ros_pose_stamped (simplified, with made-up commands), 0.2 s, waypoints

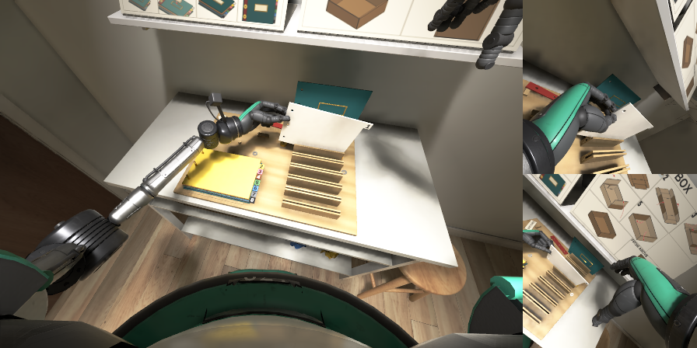R 413 -269 412, 0 0 -100, 100 0 0, 96, tips 15 -12 123, 21 106 124, 4 106 125, -13 107 122, -28 104 102. L 538 -58 170, -13 -99 -7, -99 13 0, 0, tips 15 -41 123, 24 -53 125, 6 -53 125, -10 -40 63, -21 -39 56. Base. Head 1 52. Camera 103 1 525, 55 1 -83, 2 -100 0
right_pose: {position: {x: 0.4128, y: -0.2687, z: 0.4124}, orientation: {x: -0.707, y: -0.707, z: 0.001, w: 0.001}}
right_gripper: {position: 0.0960}
right_thumb: {thumb_x: 0.0150, thumb_y: -0.0120, thumb_z: 0.1231}
right_index: {index_x: 0.0211, index_y: 0.1056, index_z: 0.1242}
right_middle: {middle_x: 0.0040, middle_y: 0.1063, middle_z: 0.1253}
right_ring: {ring_x: -0.0125, ring_y: 0.1067, ring_z: 0.1216}
right_little: {little_x: -0.0281, little_y: 0.1044, little_z: 0.1022}
left_pose: {position: {x: 0.5385, y: -0.0575, z: 0.1696}, orientation: {x: 0.480, y: -0.550, z: 0.450, w: 0.514}}
left_gripper: {position: 0.0000}
left_thumb: {thumb_x: 0.0148, thumb_y: -0.0412, thumb_z: 0.1234}
left_index: {index_x: 0.0235, index_y: -0.0525, index_z: 0.1252}
left_middle: {middle_x: 0.0061, middle_y: -0.0528, middle_z: 0.1246}
left_ring: {ring_x: -0.0097, ring_y: -0.0405, ring_z: 0.0626}
left_little: {little_x: -0.0211, little_y: -0.0394, little_z: 0.0564}
base: {forward: 0.0000, left: 0.0000, turn_left: 0.000}
head: {pan: 0.024, tilt: 0.915}

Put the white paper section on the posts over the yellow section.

right_pose: {position: {x: 0.4126, y: -0.2684, z: 0.4125}, orientation: {x: -0.707, y: -0.707, z: 0.001, w: 0.001}}
left_pose: {position: {x: 0.5486, y: -0.0134, z: 0.1793}, orientation: {x: 0.479, y: -0.550, z: 0.450, w: 0.516}}
left_thumb: {thumb_x: 0.0230, thumb_y: -0.0871, thumb_z: 0.0904}
left_index: {index_x: 0.0160, index_y: -0.0255, index_z: 0.1103}
left_middle: {middle_x: 0.0039, middle_y: -0.0292, middle_z: 0.1083}
left_ring: {ring_x: -0.0098, ring_y: -0.0405, ring_z: 0.0603}
left_little: {little_x: -0.0201, little_y: -0.0404, little_z: 0.0544}
base: {forward: -0.0001, left: 0.0000, turn_left: 0.000}
head: {pan: 0.025, tilt: 0.914}
